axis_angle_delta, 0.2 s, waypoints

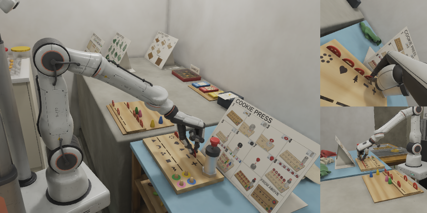R 539 -210 874, -1 -35 -94, 92 -37 12, 0, tips 21 57 176, 23 76 178, 9 65 89, -14 61 80, -31 59 72. Base. Camera -196 -792 1520, 60 67 -44, 76 -65 6

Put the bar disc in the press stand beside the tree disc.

position: 0.0 0.0 -0.6; rotation: -0.41 -0.33 0.85 0.1; thumb: 0.2 0.9 -0.3; index: 0.2 -1.0 -0.3; middle: 0.0 0.0 0.0; ring: 0.0 0.0 0.0; little: 0.1 0.0 0.0
base: 0.0 0.0 0.0
